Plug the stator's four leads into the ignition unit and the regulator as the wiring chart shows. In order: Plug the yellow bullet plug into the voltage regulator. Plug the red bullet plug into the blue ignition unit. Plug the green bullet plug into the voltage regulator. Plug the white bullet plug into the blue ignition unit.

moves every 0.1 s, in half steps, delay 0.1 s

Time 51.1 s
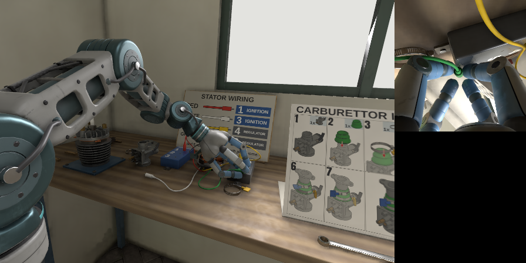C514 R539565397579560491560426530019t500478657i517500655m500516656r484500656e459494354

hold
Rm500494497
hold
hold
R500492494501502501500
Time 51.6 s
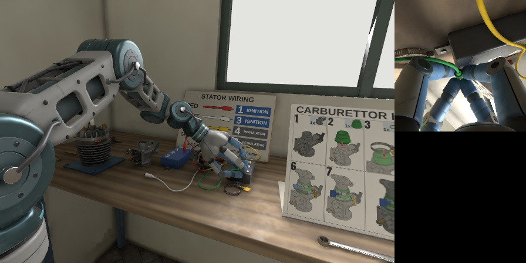C514 R539566397579561491560426530012t500480657i516500655m500510653r489500653e459494354

R500478494507504504500e500490480
R500468497527510510500t500508497i492500497m500497499r503500499
R499468499548518518500t500507498i495500498m500499500r501500500
R499470499560524522500t500507497i494500497m500498499r502500499
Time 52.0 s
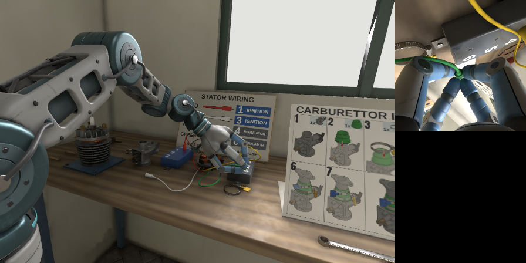C514 R539561397575566496565426517012t500480657i516500655m500511653r489500654e459492350

R499472499566528528500t500509496i491500496m500496498r505500498
R497472497567532532500t500510495i489500495m500494497r507500496
R497474494567534535500t500510495
R496476496566534540500m500494497
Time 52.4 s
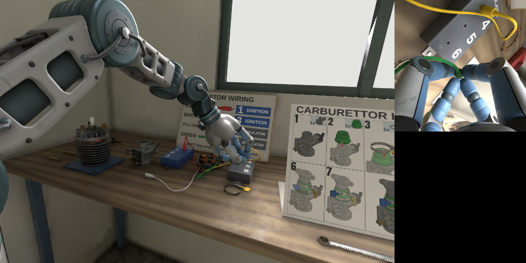C514 R539556397562577515577444469011t500480657i516500655m500510653r489500654e462484334

R493478496561536544500
R487484495558536546500
R483492494557536548500e517498431
R482502493553534549500e520506440
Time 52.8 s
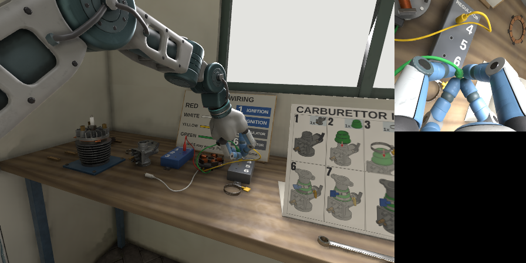C514 R535552397541583539572497430011t500480657i516500656m500510653r490500653e466480316

R480508494547532549500
R485516495539528543500
R486518497530522537500
R486522497521512524500
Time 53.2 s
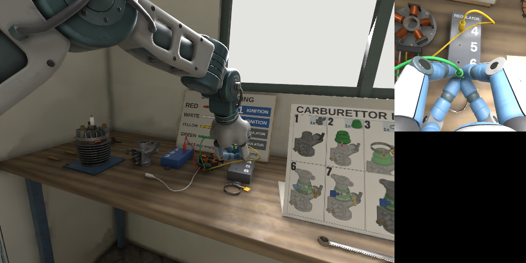C514 R532554396527580554553534422011t500480657i516500656m500510653r490500653e469481309

R487522498511504512500
R490514498t500508497i491500496m500496498r504500498
Rt500507497i493500497m500499499r502500499
hold
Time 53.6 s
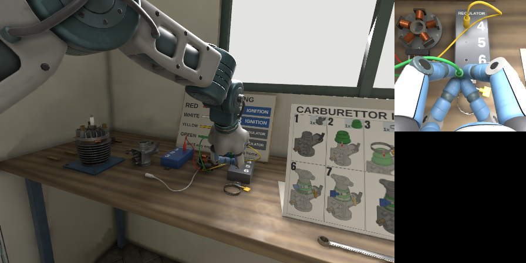C514 R530557396523578558546544423011t500480657i517500656m500511653r489500654e471482307

Rt500504499i497500499m500502501r499500501
R501500501
R511502512500500503500t500505498i496500498
R521504522501502504500i495500498
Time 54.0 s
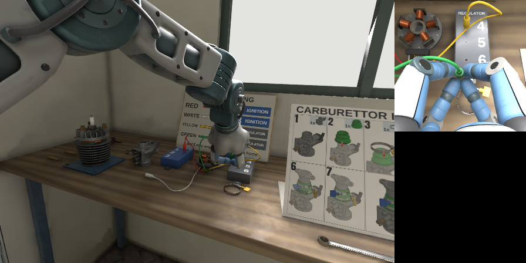C514 R530557397522578558546544423014t500480658i518500657m500513654r488500655e472483307

R526508527
R525510526501500501500
R519514520
R512518513
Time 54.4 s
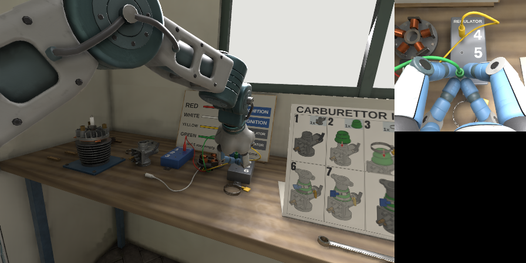C514 R535559401521578559545546423013t500481657i518500657m500513655r488500655e476486311

R506514506
R501512501
R500510500501502499500e500514500
R500508500e500512500
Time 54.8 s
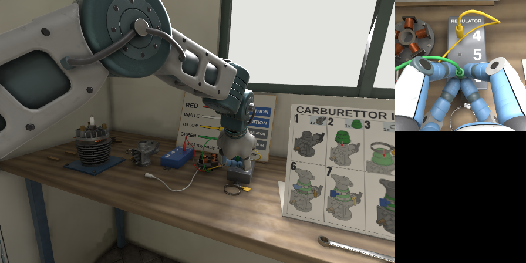C514 R536562403521578559545546423013t500481657i518500657m500513655r488500655e478489313

R500506500
R500506500
R500506500
R501504499
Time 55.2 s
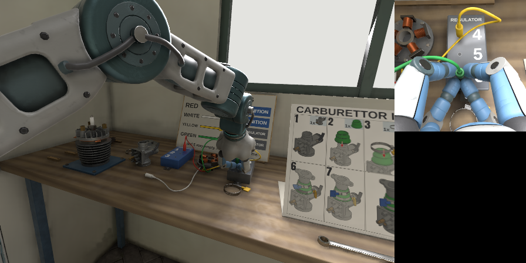C514 R536564403522578559545546423013t500481657i518500657m500513655r488500655e478489313

R501506499
R500508500
hold
Rt500505498i493500497m500498499r502500499
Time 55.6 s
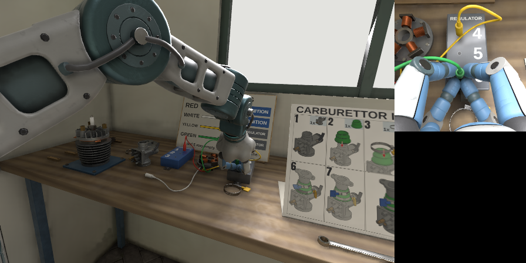C514 R536565403522578559545546423013t500481657i518500657m500513655r488500655e478490313

Rt500506497i492500496m500497498r503500498
R500504497t500507497i490500495m500495498r505500497
R501504499497500503500t500510496i487500493m500492496r508500496
R501502499484500507500t500515493i479500488m500485491r515500491
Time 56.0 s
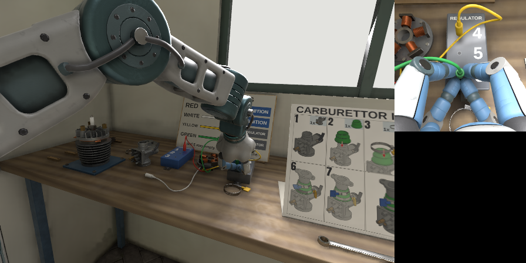C514 R536565403521578559545546423011t500481657i517500656m500511654r489500654e478490314

R501500501471500511500t500519490i473500484m500480487r520500487
R501500501466500513500
R500500500463500516500i474500484r519500487
R501500499461500515500
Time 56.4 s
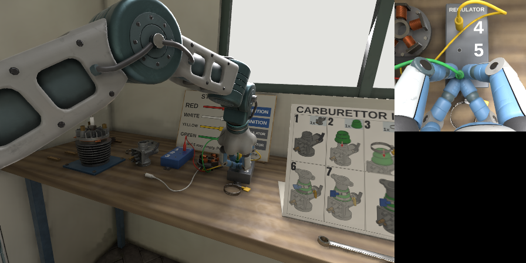C514 R536564403515589543542534416008t500482656i516500656m500509653r491500653e481489320

R503502500461502515500
R501502499461502515500
R501504499464500515500
R499508496
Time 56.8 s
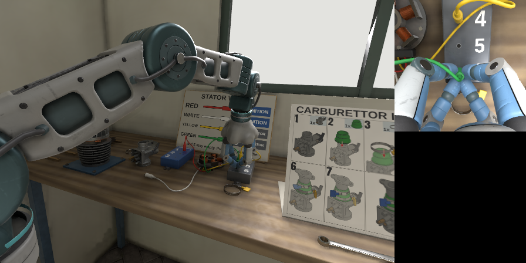C514 R536564403505598519540516409008t500482656i516500656m500509653r491500653e486492335

R497514494e501514513
R497518491499502499500e494512494
R500522494501502499500
hold
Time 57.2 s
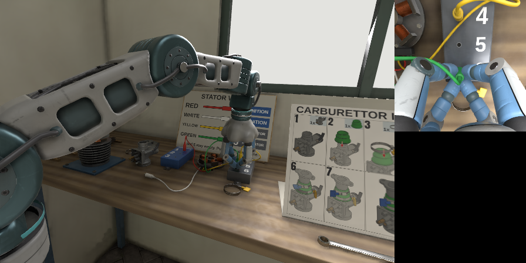C514 R536565403505599516539513409008t500482656i516500656m500509653r491500653e486495339

R499516493
hold
hold
R500504494
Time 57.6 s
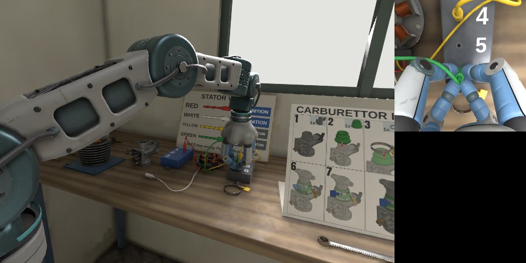C514 R536565403505599516539513409008t500482656i516500656m500509653r491500653e486495338

R500496494
R500496494
R499496493
hold
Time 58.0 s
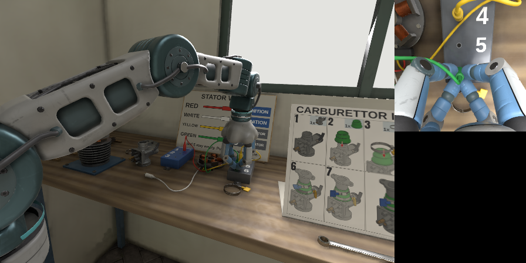C514 R536565403504599516539513409008t500482656i516500656m500509653r491500653e486495339

hold
R500498494i475500484
R499500496t500512493i482500489m500489493r511500492
R499498496t500500498i498500497m500505500r495500500
R499496496t500494501i508500501m500515504r485500504
R499488496t500489502i514500502m500519505r481500505
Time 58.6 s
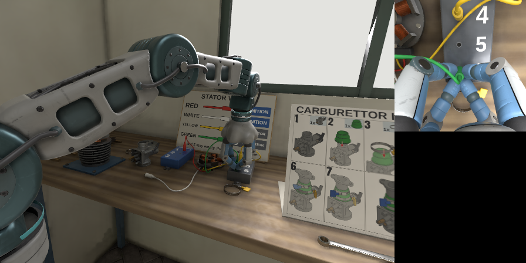C514 R536565403504599515539512409013t500480656i517500656m500512653r488500653e486495339

R500476497m500514504r486500504
R499458496506498497500t500483500i516500501m500516501r484500501
R496444493514498495500i510500500m500512500
R492442480533500485500t500494499e465438414
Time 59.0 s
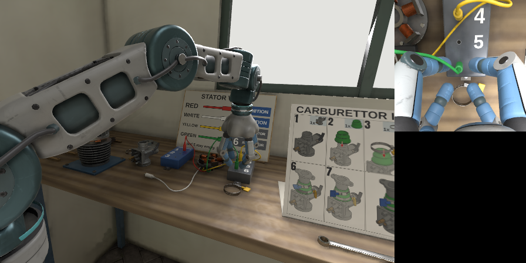C514 R536558402505598518539514409047t500465658i533500658m500531657r469500657e486492337

R488452470551502478500r496500500
R487462463551502478500t500502500
R487470469540500484500
R490486484523498492500
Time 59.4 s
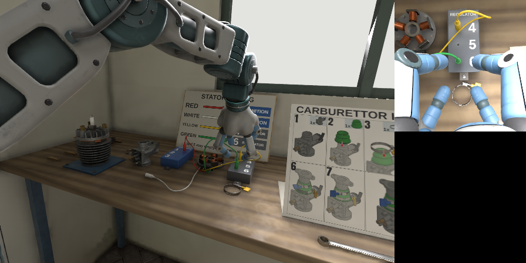C514 R534548396520584550543538418056t500462657i537500657m500537657r463500657e474478311

hold
hold
R501502501500500500500
R500500500
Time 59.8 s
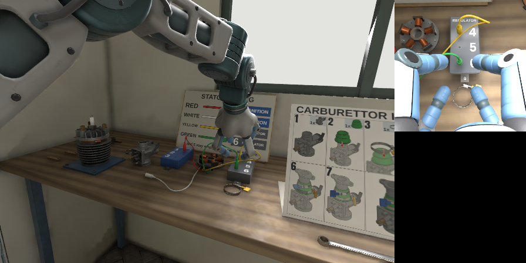C514 R533547395520582553544541420056t500462657i537500657m500537657r463500657e473478309

R497500500
R489496494497490497500
R476492487494478494500
R464490482492464491500
R456490484490454490500
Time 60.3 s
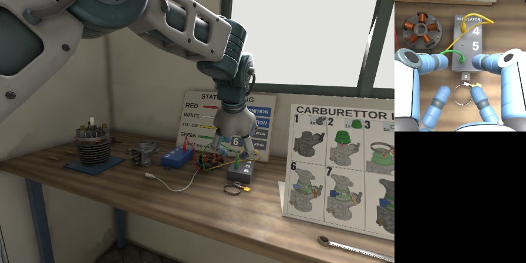C514 R530546394517583553553537424056t500462657i537500657m500537657r463500657e472476307

R455490485489446488500
R456492486490442487500
R459494489493438487500
R459498492495438489500e516514499
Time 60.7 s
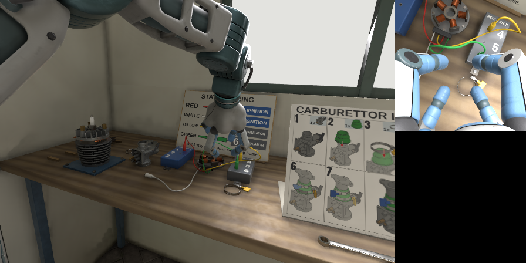C514 R520544390504586552582526450056t500462657i537500657m500537657r463500657e472475305

R460500496497438489500
R460500496500438489500
R462502501502438490500
R463506502504440490500
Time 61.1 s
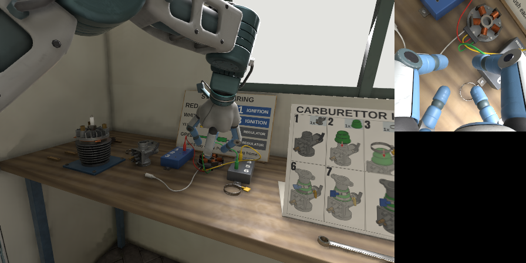C514 R511544389489587549598517492056t500462657i537500657m500537657r463500657e475477306

R466508505509440492500
R466506505511438492500
R467510506513440490500e529526522
R467510509514440492500e529532525
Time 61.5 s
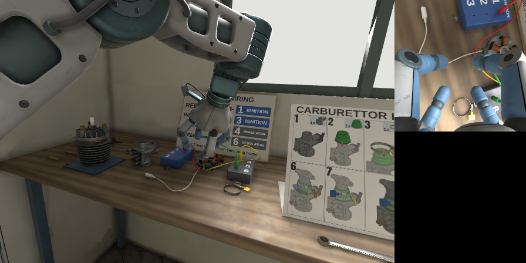C514 R503545390474585546593508537056t500463657i537500657m500537657r463500657e481481310

R466512511517442492500
R467514512519442493500
R467516509521442493500e522508532
R467518512524444493500e516498531
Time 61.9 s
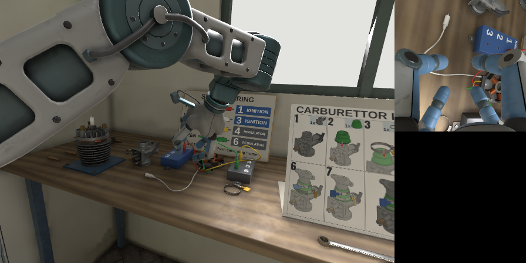C514 R496548392460581543569495573056t500463657i537500657m500537657r463500657e486486316

R466520511527444493500e515502530
R464522509530446494500e516504531
R467526509531448495500e515508530
R464528509531448495500e515512533
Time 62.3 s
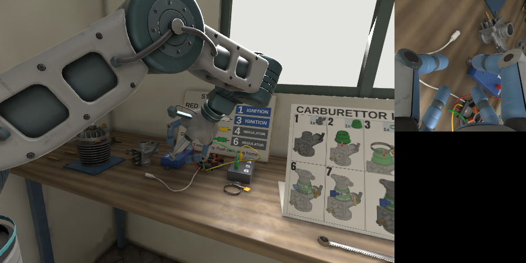C514 R488552394447574540534475591056t500463657i537500657m500537657r463500657e489487322

R463534508534450495500e513514531
R463538508534454495500e512516530
R466540505528464498500e508516523
R467542504521474499500
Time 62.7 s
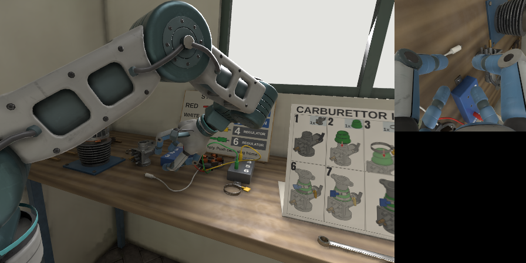C514 R481558395436568537503455589056t500463657i537500657m500537657r463500657e491489327

R474538502511486497500
R480530500504496499500
R489516500
hold
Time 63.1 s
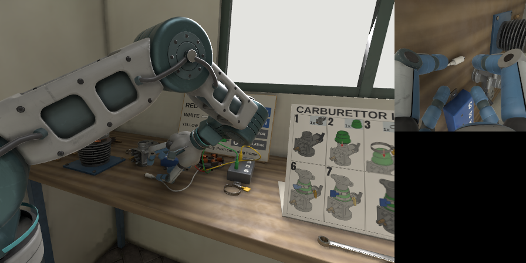C514 R475566396432564536492445583056t500463657i537500657m500537657r463500657e491492329

hold
hold
R490500504t500505500i494500500m500495500r505500500
R481500510t500501500i498500500m500499500r501500500
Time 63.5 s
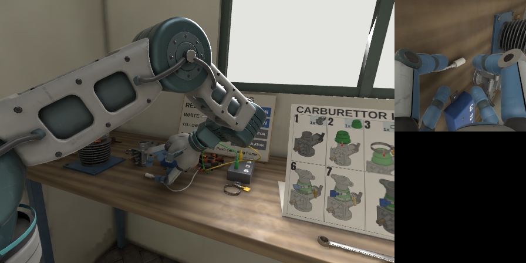C514 R474567396432564536493446584054t500464657i536500657m500537657r464500657e490492329

R479500512t500504499i493500498m500493498r507500498
R479502512t500504500i495500500m500496500r504500500
R477504511
R477506511t500503501i497500501m500498501r502500501
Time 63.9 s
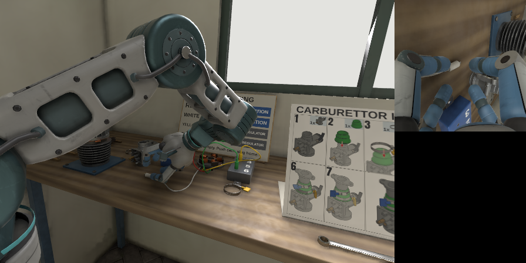C514 R469567399432564536493446584044t500468657i530500657m500531657r469500657e488491330

R477508511499500501500t500504501i497500501m500497501r503500501
R480510511t500504500i497500500m500496500r504500500
R484512510t500502499i497500499m500498499r502500499
R489514505t500506498i491500497m500492497r508500497
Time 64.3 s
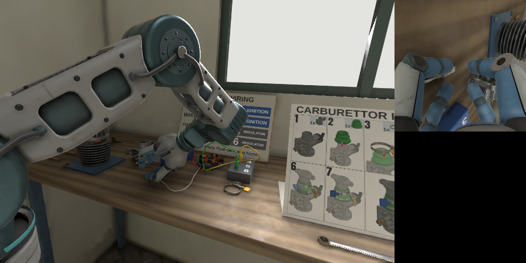C514 R465570401432564535493446584037t500473657i527500657m500528657r472500657e486491332

R494518503t500504500i497500500m500496500r504500500
R500520500i497500501
R504518499t500503501i498500502m500499502r501500502
R506516497t500502501i498500501m500497501r503500501
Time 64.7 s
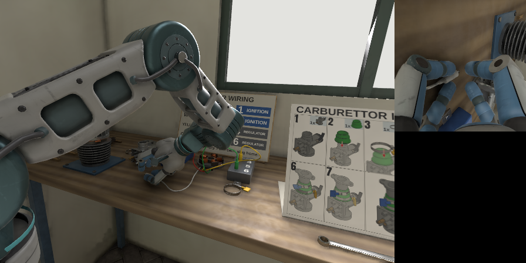C514 R464573401432564535493446584026t500479656i522500658m500524657r479500656e487492333

Rt500498501i499500500m500499500r498500501
Rt500500499i494500496m500495497r502500498
Rt500503498i489500494m500490495r507500496
Rt500505497i487500493m500488494r510500495
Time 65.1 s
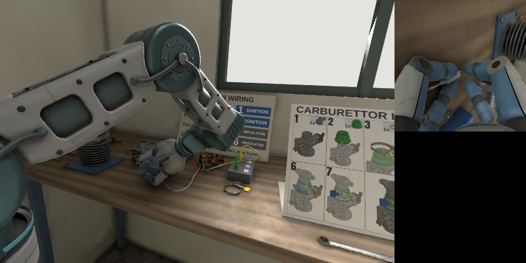C514 R465573401432564535493446584018t500482655i516500655m500519655r481500655e487493333

hold
Rt500505498i495500498r510500496
hold
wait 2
R503498500
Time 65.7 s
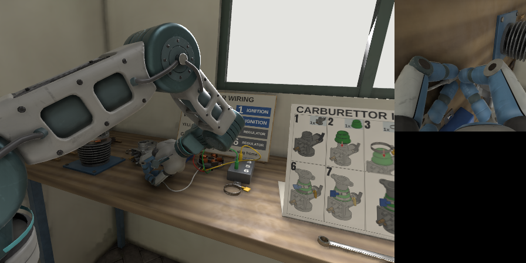C514 R465573401432564536493446584011t500482655i510500652m500513652r482500655e487493333

R503484500499500499500
R504462504506498497500
R504446513513494496500t500502499i502500501m500502501r505500498
R515442530521492491500t500500501i506500503m500505503r501500500
